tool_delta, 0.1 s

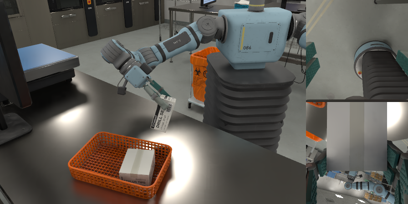R 25 391 728, 69 65 -31, 12 33 94, 77. L 651 528 613, 0 100 0, -100 0 -2, 120. Camera 529, -2 47 88, 100 3 0

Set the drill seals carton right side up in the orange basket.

R500498490501508484491 L500500500
